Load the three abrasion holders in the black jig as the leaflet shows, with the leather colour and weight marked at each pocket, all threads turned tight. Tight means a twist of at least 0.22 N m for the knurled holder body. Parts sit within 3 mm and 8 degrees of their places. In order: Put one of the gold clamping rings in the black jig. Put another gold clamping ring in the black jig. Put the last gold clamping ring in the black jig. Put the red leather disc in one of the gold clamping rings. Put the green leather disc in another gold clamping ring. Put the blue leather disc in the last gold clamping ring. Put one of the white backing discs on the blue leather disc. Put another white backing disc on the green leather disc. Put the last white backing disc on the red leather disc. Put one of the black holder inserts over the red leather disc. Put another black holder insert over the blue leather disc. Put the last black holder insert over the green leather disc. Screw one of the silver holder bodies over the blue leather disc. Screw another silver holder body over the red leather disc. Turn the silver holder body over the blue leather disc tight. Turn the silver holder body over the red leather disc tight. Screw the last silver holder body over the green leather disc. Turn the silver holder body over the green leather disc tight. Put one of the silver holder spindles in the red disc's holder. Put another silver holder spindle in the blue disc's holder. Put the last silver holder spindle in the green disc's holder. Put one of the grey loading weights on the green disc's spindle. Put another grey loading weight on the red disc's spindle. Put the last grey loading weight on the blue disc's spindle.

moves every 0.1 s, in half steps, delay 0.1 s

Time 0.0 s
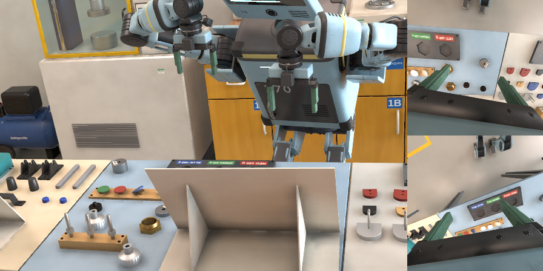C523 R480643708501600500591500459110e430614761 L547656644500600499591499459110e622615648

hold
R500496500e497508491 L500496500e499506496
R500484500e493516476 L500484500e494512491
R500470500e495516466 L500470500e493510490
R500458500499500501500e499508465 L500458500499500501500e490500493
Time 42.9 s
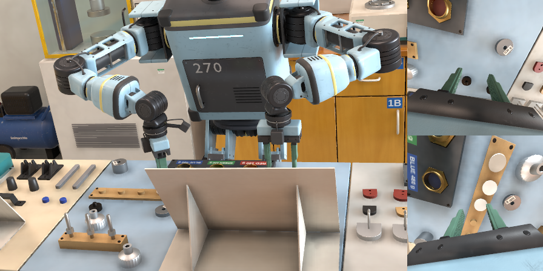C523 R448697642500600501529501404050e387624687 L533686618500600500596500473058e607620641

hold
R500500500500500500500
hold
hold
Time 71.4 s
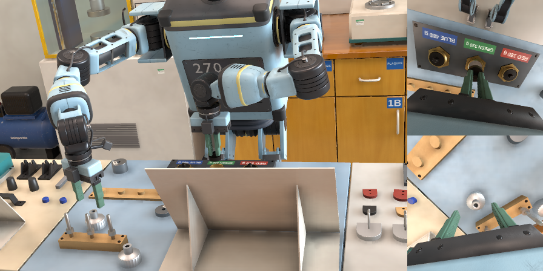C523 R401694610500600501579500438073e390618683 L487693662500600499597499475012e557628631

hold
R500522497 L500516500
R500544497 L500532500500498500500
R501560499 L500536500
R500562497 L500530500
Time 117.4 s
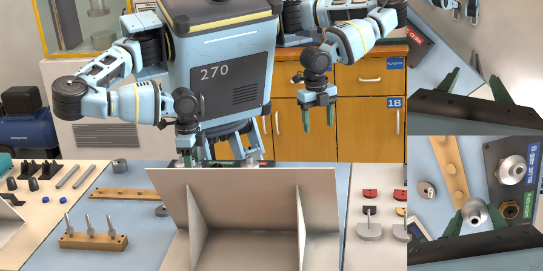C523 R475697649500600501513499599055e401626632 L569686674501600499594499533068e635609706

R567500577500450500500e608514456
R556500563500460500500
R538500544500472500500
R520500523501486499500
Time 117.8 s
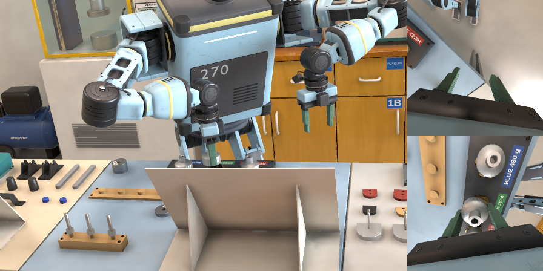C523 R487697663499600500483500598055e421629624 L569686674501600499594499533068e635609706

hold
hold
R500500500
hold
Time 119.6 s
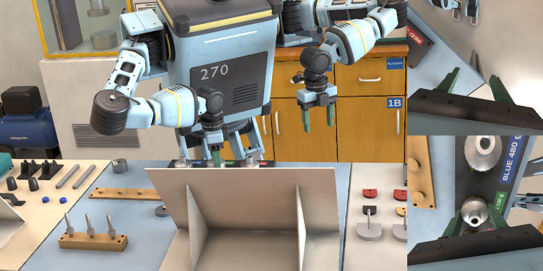C523 R488704664499600501508499600055e422636626 L569686674501600499594499533068e635609706

R499504499499610499500
R499504499500614500500
R499504499500614500500
R499504499500616500500
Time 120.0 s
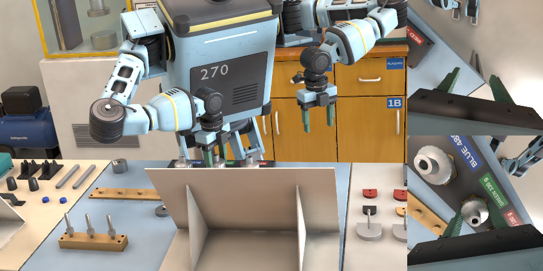C523 R488704663500600501579500561055e418644629 L569686674501600499594499533068e635609706

R499504499499616501500e491530514
R500504500499616501500
R500504500499616501500
R500504500500616500500
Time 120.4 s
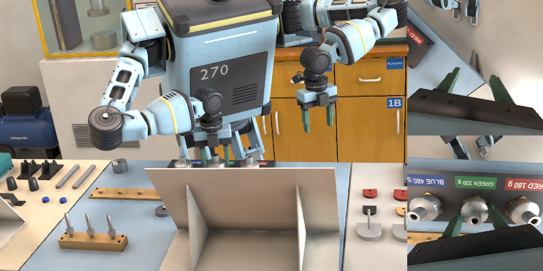C523 R487704663499600501598501479055e416650632 L569686674501600499594499533068e635609706

R499504501500614500500
R500504500499614501500
R500504500499616501500
R501504501499616501500
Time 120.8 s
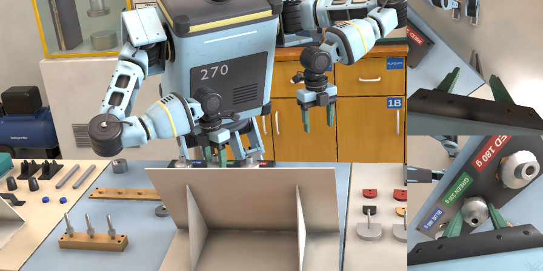C523 R487704664500600501548501412056e415658637 L569686674501600499594499533068e635609706

R501504501500616500500
R501504501500616500500
R501504501499616501500e500532525
R501504499500616500500
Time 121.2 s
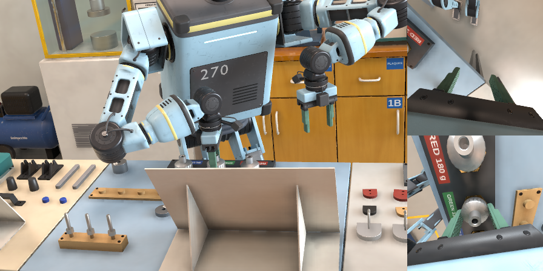C523 R487704664500600501464501407055e414665643 L569686674501600499594499533068e635609706

R501504499499614501500
R501504499499614501500
R501504499497616500500
R501504499499616501500
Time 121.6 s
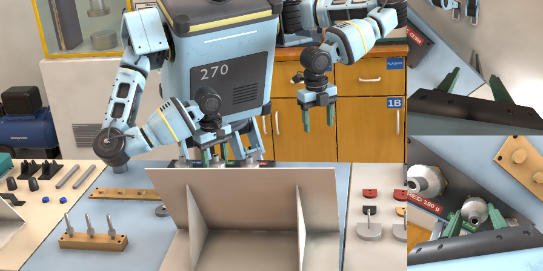C523 R488704664500600501406501466055e415673651 L569686674501600499594499533068e635609706

R501504499499610501500e508530531
R500504497499588501500e503508506
R500504497499558501510e499490487
R499504499500530503508
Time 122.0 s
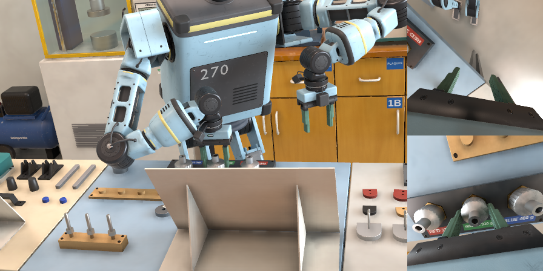C523 R488705664500600501404500529057e416676653 L569686674501600499594499533068e635609706

R499504499
R500502500500502500500
hold
hold
R503498500500462500500e496458456
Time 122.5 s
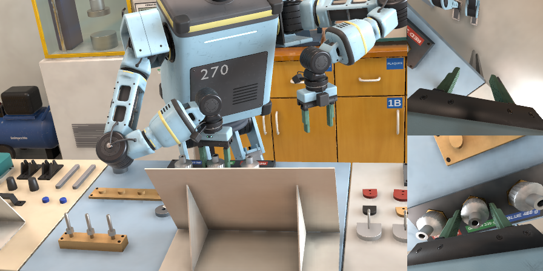C523 R488705664500600501406499534063e416676653 L569686674501600499594499533068e635609706

R503498500500424500500e495418421
R500498497500408500500e497420431
R499500499503400500500
R500500500503392500500
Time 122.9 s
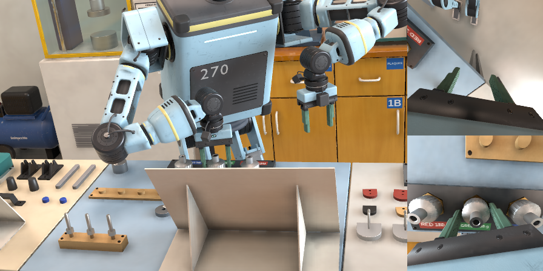C523 R488705664500600500402500479063e415661640 L569686674501600499594499533068e635609706

R500500500501388499500e503462472
R500498500501388499500
R500498500500386500500
R500500500500386500500
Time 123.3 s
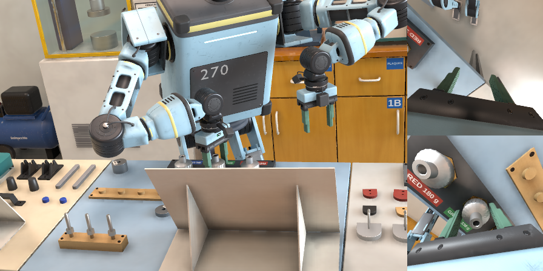C523 R488705664500600501451501413063e416654634 L569686674501600499594499533068e635609706

R500500500501386499500
R500500500501386499500e509460480
R500500500500386500500
R501498499500390500500
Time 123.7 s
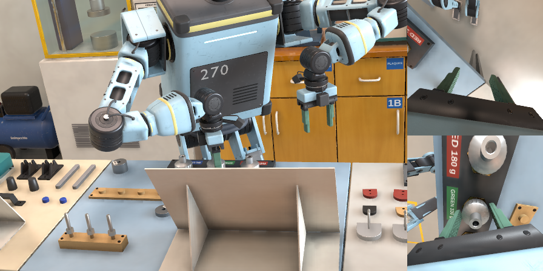C523 R488705664500600501535501406063e418646630 L569686674501600499594499533068e635609706

R500500500501396501500e506484492
R500500500501396501500
R501500501501390499500
R501498501501386499500
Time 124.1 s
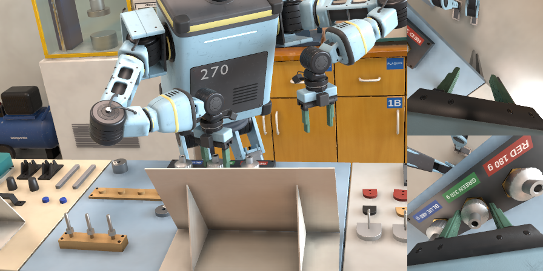C523 R488705664500600501592501461063e420641628 L569686674501600499594499533068e635609706

R500500500500386500500e513464485
R500500500500386500500
R500500500500386500500
R500500500500386500500
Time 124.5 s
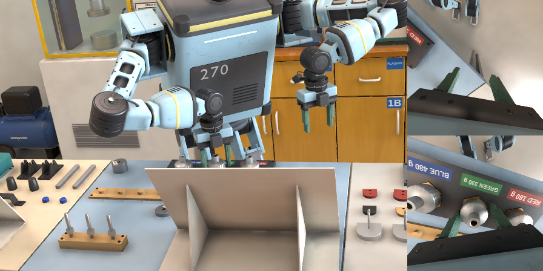C523 R488705664500600501589500545063e423634625 L569686674501600499594499533068e635609706

R500498500500386500500e519462487
R501498501500386500500
R501500501501386501500
R500500500501400501500
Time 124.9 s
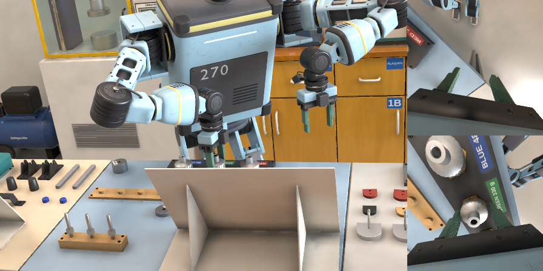C523 R488705664500600501523499597063e427626622 L569686674501600499594499533068e635609706

R499500499500428500500
R500500500500458500482e509482497
hold
hold
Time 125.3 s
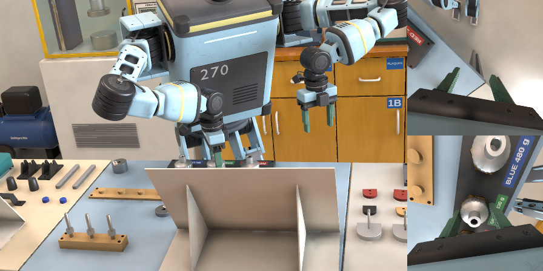C523 R488705664500600501477499597056e429622622 L569686674501600499594499533068e635609706

R500500500500500500500
hold
hold
R497502500500538500500
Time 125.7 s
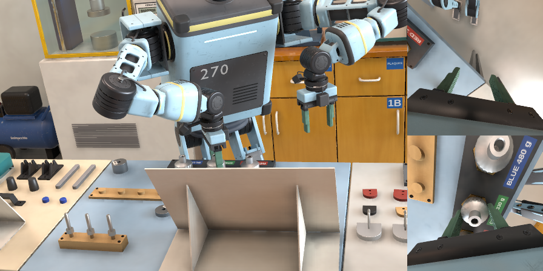C523 R488705664500600501476499597055e429622622 L569686674501600499594499533068e635609706

R497502500500576500500
R497502500500598500500
R497502500500610500500
R499502501500616500500e484534510
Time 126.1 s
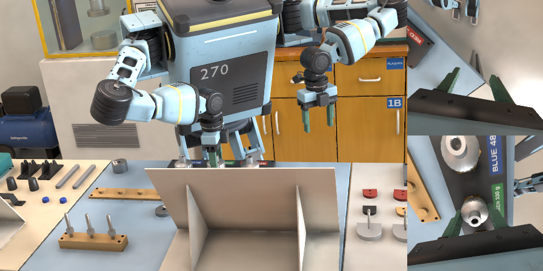C523 R488705663500600501543499590055e424629623 L569686674501600499594499533068e635609706

R499502501500616500500
R497502503500616500500
R499504504500616500500
R499504504500616500500e489534511
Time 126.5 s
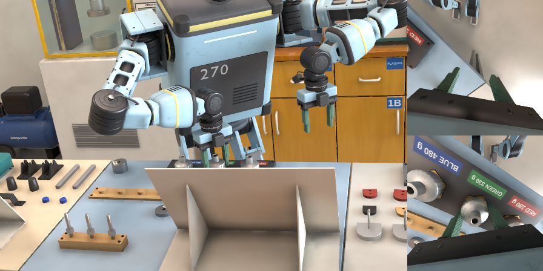C523 R487705663500600500597500526055e421637626 L569686674501600499594499533068e635609706

R501504504500616500500
R501504504500616500500
R501504504501616499500
R503504503501616499500
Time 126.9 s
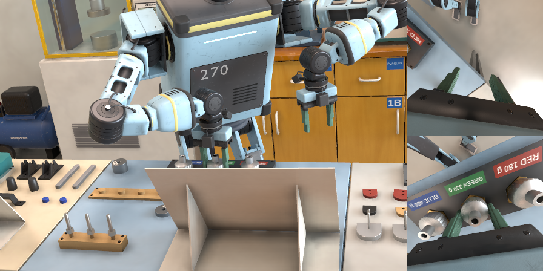C523 R487705663499600500582501442055e418644629 L569686674501600499594499533068e635609706

R504504504500616500500e494532517
R506504503500616500500
R504504501500616500500
R506504500499616499500
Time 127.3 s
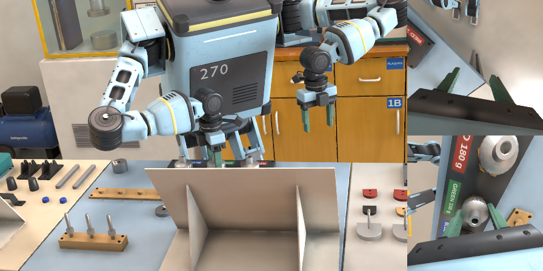C523 R487705664499600501509501400055e416651633 L569686674501600499594499533068e635609706

R506504500499616499500
R506504497499618499500e494534520
R506504497499618499500
R504504496497616500500
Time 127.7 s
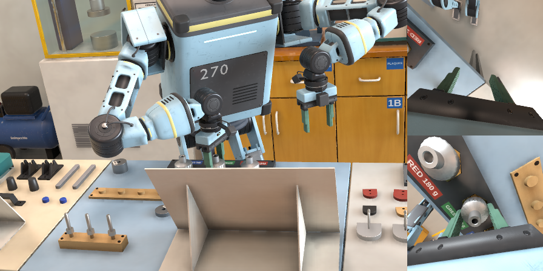C523 R487705664499600502429501429055e415658638 L569686675501600499594499533068e635609706

R504504496497616500500
R503504494497616500500
R501504493497612500500e498528524
R501504493499588501500e500506506
